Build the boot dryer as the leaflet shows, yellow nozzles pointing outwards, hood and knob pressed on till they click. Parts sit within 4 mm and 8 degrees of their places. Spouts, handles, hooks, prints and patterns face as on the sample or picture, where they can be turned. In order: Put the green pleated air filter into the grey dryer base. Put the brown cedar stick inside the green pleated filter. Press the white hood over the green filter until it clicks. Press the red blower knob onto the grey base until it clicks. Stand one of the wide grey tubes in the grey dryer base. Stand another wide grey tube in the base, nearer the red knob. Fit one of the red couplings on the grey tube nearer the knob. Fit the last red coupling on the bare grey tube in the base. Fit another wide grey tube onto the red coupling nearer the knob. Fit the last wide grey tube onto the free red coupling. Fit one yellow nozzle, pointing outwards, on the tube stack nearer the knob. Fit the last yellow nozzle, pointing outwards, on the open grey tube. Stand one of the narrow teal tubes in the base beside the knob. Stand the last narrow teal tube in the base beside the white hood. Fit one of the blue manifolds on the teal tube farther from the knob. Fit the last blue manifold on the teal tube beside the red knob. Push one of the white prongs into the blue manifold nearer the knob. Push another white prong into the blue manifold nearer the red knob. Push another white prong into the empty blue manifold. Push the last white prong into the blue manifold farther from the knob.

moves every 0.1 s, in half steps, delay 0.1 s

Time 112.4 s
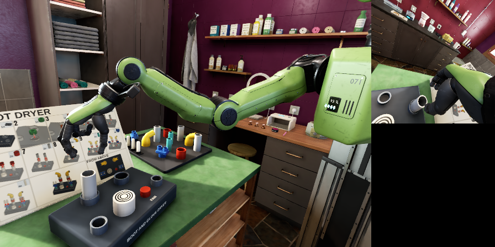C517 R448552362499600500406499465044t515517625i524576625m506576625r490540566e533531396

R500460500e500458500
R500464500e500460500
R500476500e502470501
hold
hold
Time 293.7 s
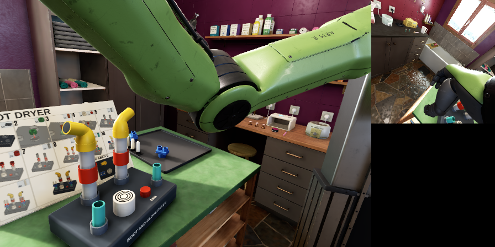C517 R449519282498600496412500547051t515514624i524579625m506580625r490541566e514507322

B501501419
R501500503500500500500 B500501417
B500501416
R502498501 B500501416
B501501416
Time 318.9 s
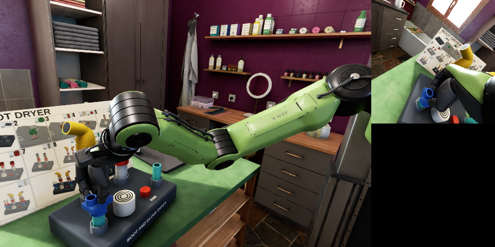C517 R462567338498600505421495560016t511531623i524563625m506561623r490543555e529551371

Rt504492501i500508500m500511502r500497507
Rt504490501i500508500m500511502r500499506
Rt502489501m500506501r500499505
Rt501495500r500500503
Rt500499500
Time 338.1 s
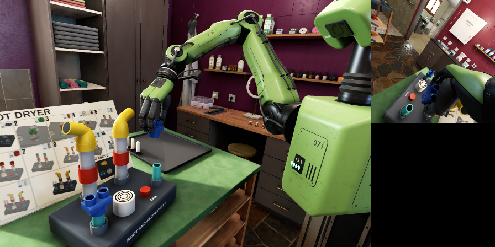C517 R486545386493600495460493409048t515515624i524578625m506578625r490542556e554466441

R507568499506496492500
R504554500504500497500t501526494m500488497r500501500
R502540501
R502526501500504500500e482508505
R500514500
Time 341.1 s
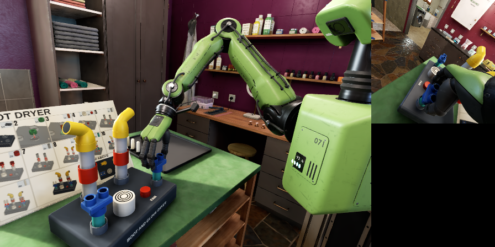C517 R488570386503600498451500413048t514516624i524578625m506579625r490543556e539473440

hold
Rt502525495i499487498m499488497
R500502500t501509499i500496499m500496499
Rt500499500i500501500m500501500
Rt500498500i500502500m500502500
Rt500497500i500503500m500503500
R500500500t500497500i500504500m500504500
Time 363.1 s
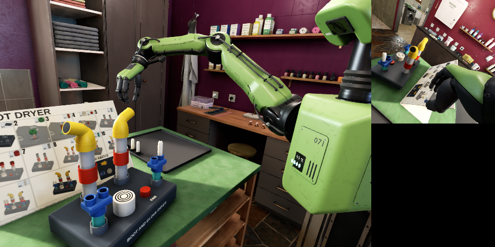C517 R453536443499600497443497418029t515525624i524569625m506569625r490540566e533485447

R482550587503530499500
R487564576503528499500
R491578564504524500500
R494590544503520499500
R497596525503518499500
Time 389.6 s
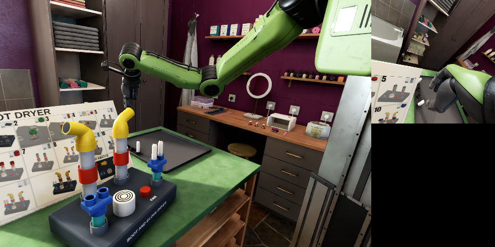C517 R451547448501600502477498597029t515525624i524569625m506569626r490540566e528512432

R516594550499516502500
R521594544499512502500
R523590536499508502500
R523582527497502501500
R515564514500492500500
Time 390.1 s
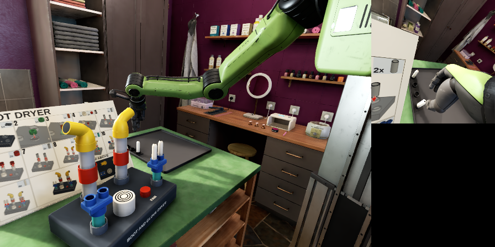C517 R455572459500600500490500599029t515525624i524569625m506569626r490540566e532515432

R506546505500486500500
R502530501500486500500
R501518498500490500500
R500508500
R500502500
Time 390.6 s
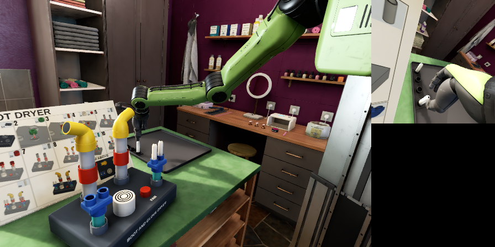C517 R457581461500600500480500598029t515525624i524569625m506569626r490540566e535518431

hold
hold
R502512501500492500500
R502522501502486501500
R502530501500484500500
R500530500500482500500
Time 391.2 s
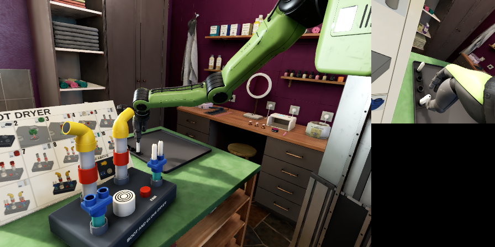C517 R457584461500600500475500597029t515525624i524569625m506569626r490540566e536518431

R500528500500484500500
R501522498500486500500
R501518498500490500500
R500514500499492502500
hold
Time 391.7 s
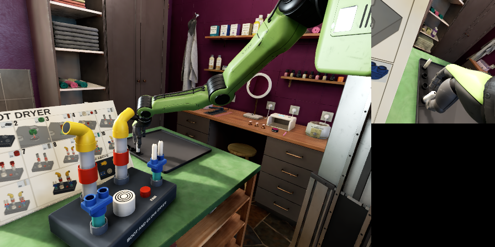C517 R457590461501600500463500593029t515525624i524569625m506569626r490540566e537520431

hold
R501498498500500500500
hold
R500500500
hold
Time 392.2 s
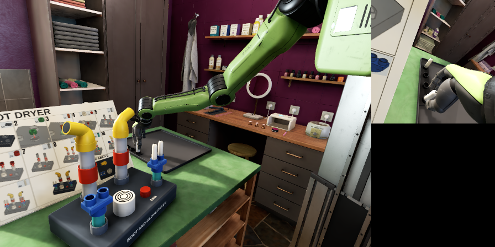C517 R457591461500600500461500592029t515525624i524569625m506569626r490540566e538520431

hold
Rt500504500i500497500m500495499
R500498500t500505500i500496500
Ri500496500m500495500
Rt500504500i500496500m500496500
Rt500503500i500496500m500496500
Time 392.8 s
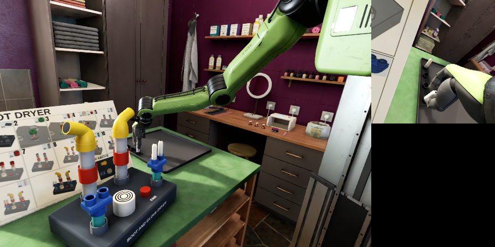C517 R457591461500600500461500592020t515529624i524565625m506564625r490540566e537520431

Rt500503500i500496500m500495500
Rt500503500i500495500m500495500
Rt500504500i500495500m500495500
Ri500495500m500495500
Rt500499500i500495500m500501500
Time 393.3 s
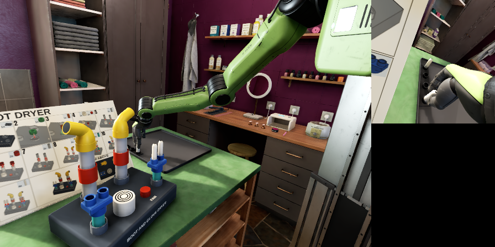C517 R457591461500600500461500592010t515533624i524558625m506558626r490540566e537520431

Ri500495500
Rt500505499i500499500m500497499
R500498500500502500500t501510498i499499499m500495499r500500498
R501486498500508500500t501507499i499501499m500496499r500500497
R501470498500516500500t500506499i499499499
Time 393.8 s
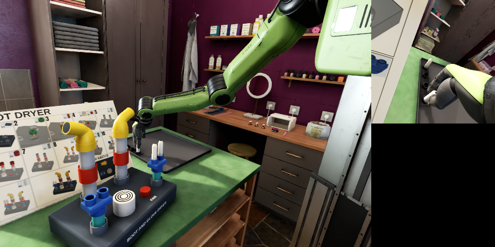C517 R457591461500600500461500592008t515533625i524555626m506557626r490540566e537520431

R498458499500524500500t500506498i500497499m500495498r500500497
R498450499500528500500t499507498r500500497
R498440499500532500500
R496432498500534500500i499497499r500501498
R492420489500530500500t499508498m499494498r500501498
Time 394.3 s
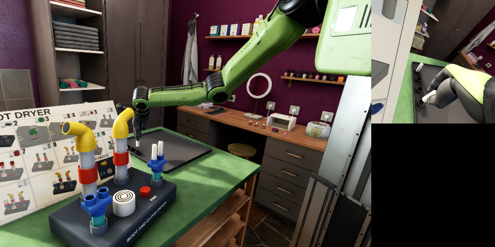C517 R456580461500600500482500598007t516534625i524556625m507557626r490540561e535518432

R486408478498522499500t500508498r500501498
R479406461499504497500t500509497m499494497r500501498
R475410447499486497500i499496499r500501498
R475418438499472497500m500494497r500501498
R475426432498466499500
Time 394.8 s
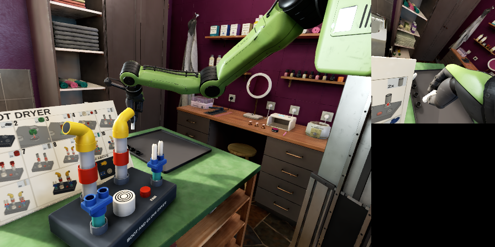C517 R452557453500600499493501600007t516534624i524556625m506557626r490542558e529513431

R479436429498462499500
R482442429498462499500
R483448429498462499500
R488452429498462499500
R491454429500462500500
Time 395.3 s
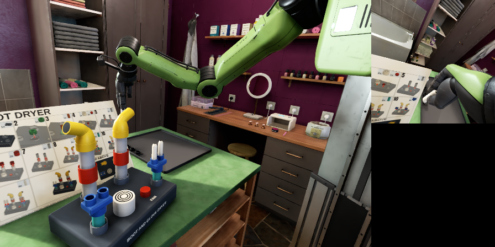C517 R447540436501600499461502592007t516534624i523555626m506556626r490542557e526513428

R491456427498464499500
R492458425498464499500
R495462424500464500500
R497462425500462500500
R498464423500462500500
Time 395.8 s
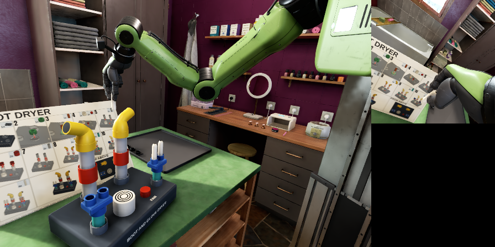C517 R445529417502600499432502574007t516534624i523555626m506556626r490542557e523515420

R501466420500464500500
R504470419500464500500
R504472419500464500500
R504474424500466500500
R504484451500478500500t499509498i500497499r500501499
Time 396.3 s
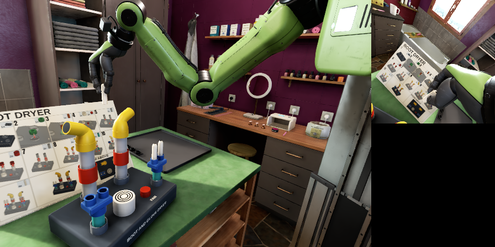C517 R445520396502600500411502546007t516534624i523555626m506556626r490542557e519517409

R501494480
R499500497
hold
R501498494500498500500
R503490466500486500500
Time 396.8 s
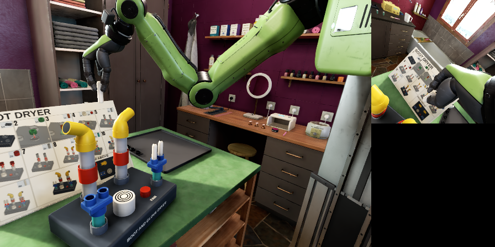C517 R446518390502600500407502537007t516534625i524555626m506557626r490543556e518517404

R507482436500472500500
R509480418500464500500
R510482416499462502500
R514486418499462502500
R516488418500464500500
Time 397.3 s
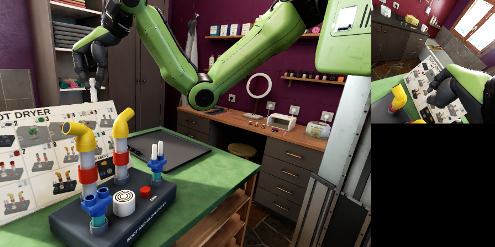C517 R447514375502600500401502514007t516534625i524555626m506557626r490543556e517518393

R516490417500464500500
R519492416500462500500
R521498417500462500500
R523500418501464498500
R524504425502464496500
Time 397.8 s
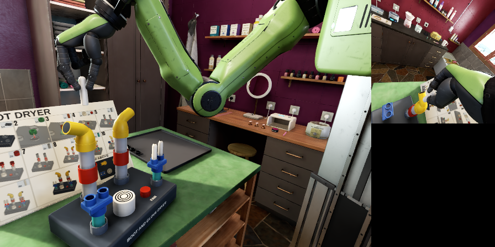C517 R452512354501600501402502480007t516534625i524555626m506557626r490543556e518518377

R522510433504464495500
R519516443508464493500
R518522453512466490500
R515544465512470490500
R513568473510474489500
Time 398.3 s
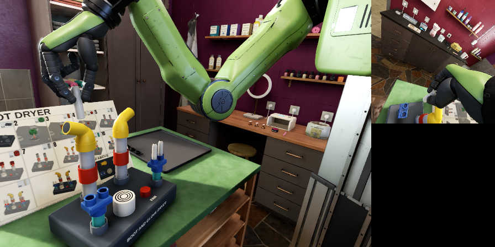C517 R457515338505599509414509450007t516534625i524555626m506557626r490543556e521516365

R511592483506484492500
R506602492
R503600499
R502588501m500493496
R500574500
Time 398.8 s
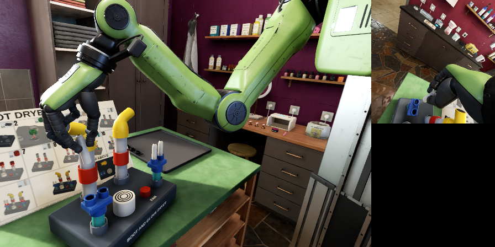C517 R459538334510598515421516440007t516534625i524555626m506557626r490543556e530523364

R500560500
R500542500
R500530500
R500514500
R500504500500500500500
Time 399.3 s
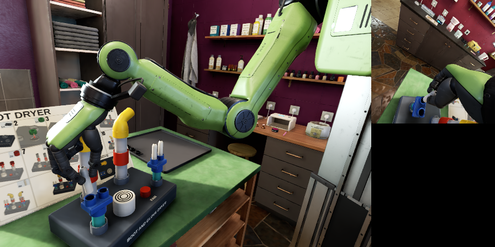C517 R459553334509598515421516441007t516534625i524555625m507556625r490543556e535527367

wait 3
R500500500
R500504500503498499500
R502508501
R500510500
R500510500
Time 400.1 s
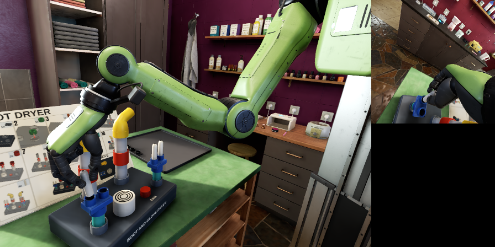C517 R459554334510598516422517440007t516534625i524555625m507556625r490543556e535528367

R500510500
R500512500
R500512500
R503512499
R503512499
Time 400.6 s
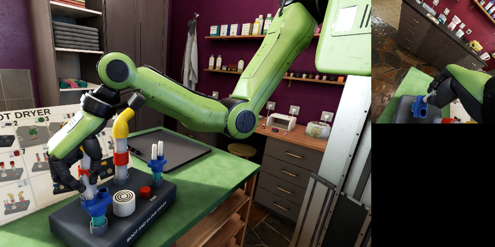C517 R459556334509598516422517440006t516534625i524555625m507556625r490543556e536528367

hold
hold
R502508501i499498499m499494498
hold
R502506501t500505499i499499500m500497499
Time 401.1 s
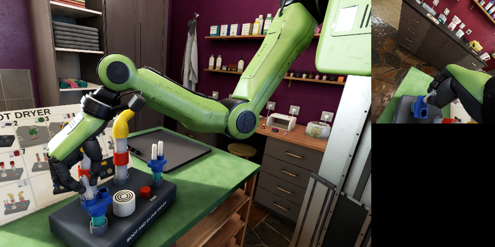C517 R459557334509598516422517440006t515534625i524555625m506556625r490543556e536528367

R504502502t501500500i501500500m501500500
R504500502t500498500i500501500m501501500
R502500501t500497500i500503500m500503500
R501490498500500500500t500496500i500504500m500504500
R496474494500498500500t500495500i500508500m500507500r500499502
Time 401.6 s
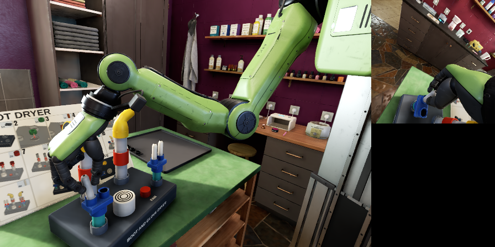C517 R459557334510598516422517440012t516531625i524557625m507558625r490543556e536528367

R495460493499496502500t500498500m500505500r500499505
R495456493t499500499r500499505
R496464494500498500500m499501500r500499505
Rr500499505
Rr500499504
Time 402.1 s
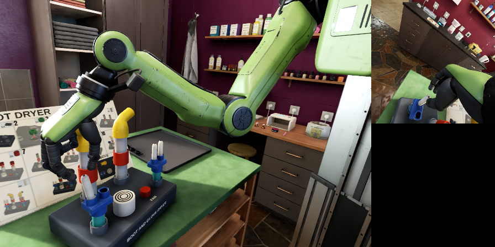C517 R458548333509598516423517438020t515529624i524564625m506564625r490542562e533526365

R500500500r500499503
Rr500499502
R502500501t500504500i500495500m500495500
R503500504
R503500504t500504500i500494500m500495500
Rt500504500i500494500m500495500
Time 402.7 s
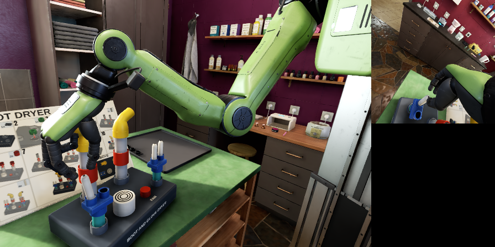C517 R459548333509598516423517438014t515532624i524561626m506561625r490540566e533526365

Ri500494500m500495500
Rt500504500i499494500m500495500
Rt500504500i499494500m500495500
Rt500504500m500495500
R502502501t500504500
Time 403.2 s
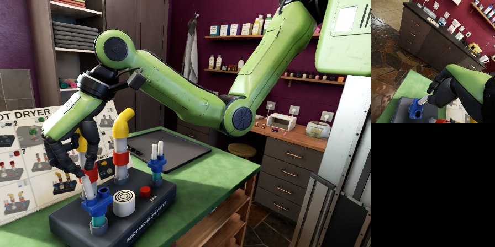C517 R459548333509598516423517438001t515537624i524553626m506554625r490540566e533526365

R502506501t500504500
R502510501t500504500
R502512501500502500500t500504499i500498499m500498499r500500499
R501514503t501507497i499496498m500496498r500500498
R501516503t500503499i500498499m500498499r500500497
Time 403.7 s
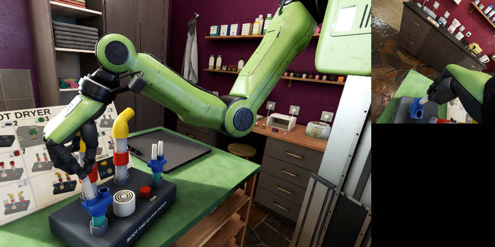C517 R459549333509598516423517439000t515541625i524551626m506551626r490540566e534526366

R501516503t500505498i499495498m500496498
R501522503t500506498i499493498m500496499r500500497
R502526505501502498500r500501498
R504528506t500507498r500501498
R505530507i498496499
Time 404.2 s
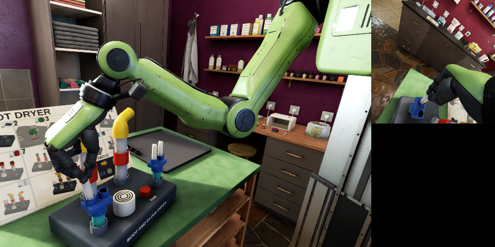C517 R459552334508598515422516439000t515541624i525548625m507548625r490540562e535527366

R505532504
R505532504501500498500
hold
hold
R504534506
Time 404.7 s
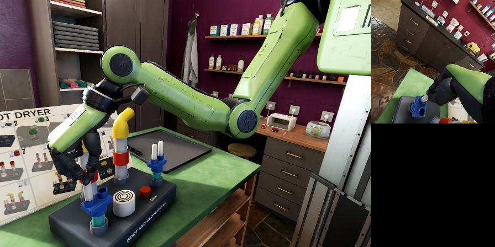C517 R459553334507599515421515440000t515540624i524547625m506547625r490541561e536528367

R505534507502502496500
R506532510
R505530512503502495500
R506528514503502495500
R508524515503502495500
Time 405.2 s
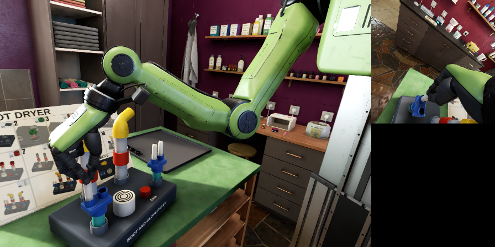C517 R459553335507599515421514441000t515540624i524547625m506547625r490541561e536528367

R507520512
R503516508
R501512503
R498506499501498498500
R497504496
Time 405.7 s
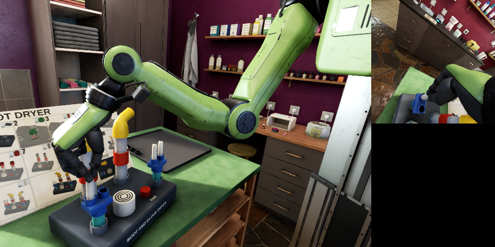C517 R460553336509598515420516442000t515539625i524548625m506547625r490541561e536529368

R499502497i499496499r500500499
hold
hold
R500478500
R501452498t500502498i500501500m500503499r500500502
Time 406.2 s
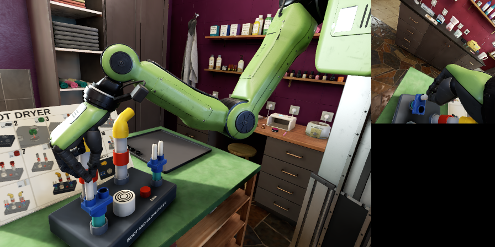C517 R460553336509598515421516441000t515540624i525548625m507548625r490541560e536528368

R499428497t500492500i500512501m500514501r500499504
R498416499t500485500i500518501m500516501r500499506
R494412508496506503500t500485501i500517501m500517501
R488416516495516506500i499512500
R483440525491524509500
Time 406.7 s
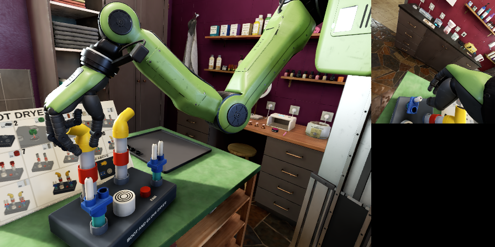C517 R459535336508599514420515442020t515528624i525563626m507564626r490540566e529523365

R479466534488530510500
R476484544488534510500
R472488553492536507500
R467490566496536505500
R465490576498536504500
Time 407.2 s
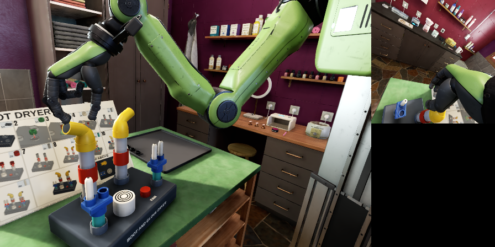C517 R453525345503600504406504465029t515524625i524569626m507569626r490540566e526523373

R464494583499536502500
R464494587500536500500
R466496588502536501500
R467496591502536501500
R468498591500538500500
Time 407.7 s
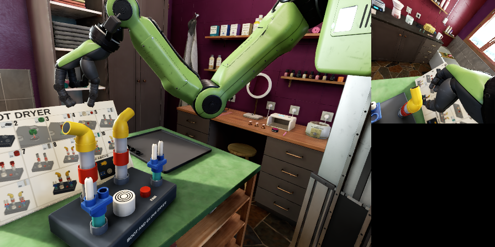C517 R444523367502600502400502498029t515524625i524569626m507569626r490540566e520520388

R470498592500538500500
R472502593500536500500
R473502596502536501500
R475502597502536501500
R477502598500536500500
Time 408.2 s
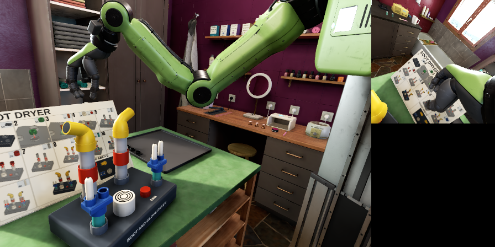C517 R436523391503600502405502532029t515524625i524569626m507569626r490540566e516515402

R480504599500536500500
R482506600500536500500
R486508602500536500500
R489508604500536500500
R493510606502536501500
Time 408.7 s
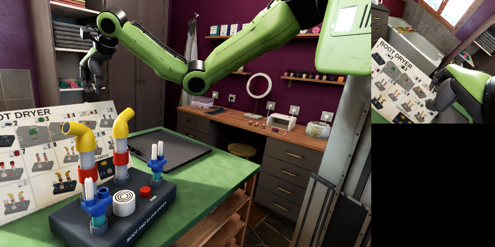C517 R431525417504600501421503561029t515524625i524569626m507569626r490540566e514508415

R496512607501538503500
R501514607499538502500
R504514609500536500500
R509516609502534501500
R514518607501534503500
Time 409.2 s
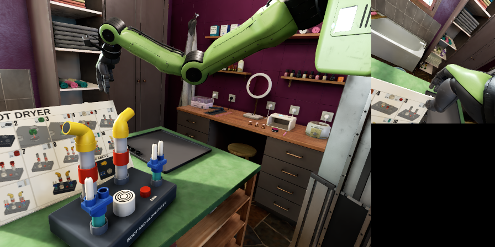C517 R430528445504600499446503584029t515524625i524569626m507569626r490540566e513501425

R520522605501536503500
R525522604501534503500
R526524597498534504500
R527526585497532505500
R525524563497528505500
